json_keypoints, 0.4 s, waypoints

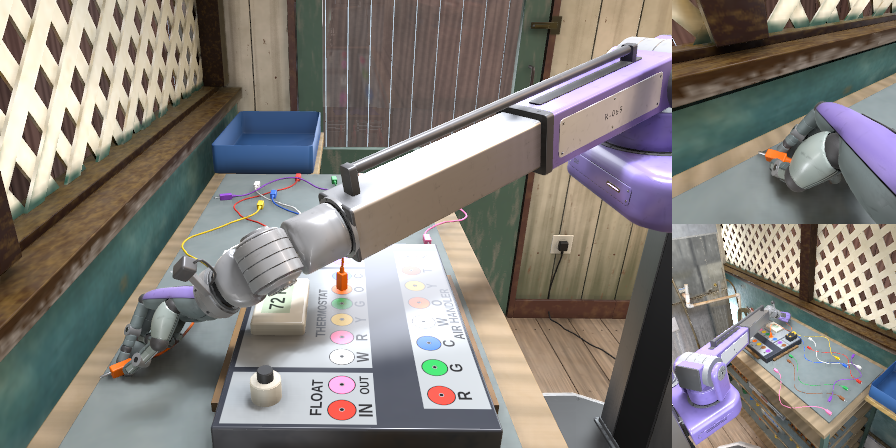R 898 415 27, 52 43 -74, 64 -77 0, 0, tips 16 38 122, 17 61 122, 6 33 78, -8 29 71, -16 30 61. Base. Camera 647 988 467, -2 -92 -40, -100 2 0
{"arm": {"points": [836.4, 363.2, 115.4, 891.8, 422.5, 26.5, 904.6, 407.2, 26.5], "thumb": [16.0, 38.1, 122.0], "index": [16.6, 61.2, 122.1], "middle": [6.4, 32.7, 78.3], "ring": [-8.1, 28.9, 70.5], "little": [-16.2, 29.7, 61.2]}, "base": [0.0, 0.0, 0.000]}

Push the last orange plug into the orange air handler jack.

{"arm": {"points": [828.4, 363.1, 152.4, 870.3, 417.2, 53.3, 884.1, 402.8, 53.3], "thumb": [15.7, 44.4, 120.0], "index": [16.6, 54.9, 120.6], "middle": [6.9, 31.7, 74.3], "ring": [-7.9, 28.9, 66.2], "little": [-15.4, 30.0, 60.2]}, "base": [-0.1, -0.2, 0.000]}
